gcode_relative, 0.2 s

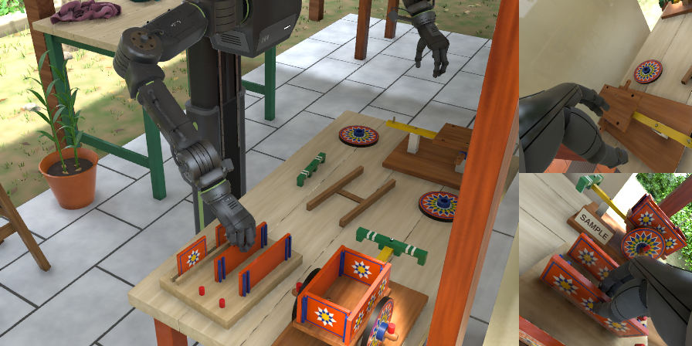R 421 -610 74, 0 0 -100, 100 -10 0, 6, tips 13 30 105, 20 49 106, 5 49 105, -8 34 56, -18 33 50. L 543 99 251, 0 0 -100, -90 43 0, 58, tips 12 -4 105, 20 -74 106, 5 -74 105, -8 -34 55, -17 -33 50. Base. Camera 993 -1396 872, -47 70 -54, 83 55 0

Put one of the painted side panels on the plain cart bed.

T1 G91 G1 X0.0 Y0.0 Z0.0 A0.0 B0.0 C0.0 S0.0
T1 M100 (thumb) 0.0 -1.1 0.1
T1 M100 (index) 0.1 0.9 0.1
T1 M100 (middle) 0.1 1.4 -0.1
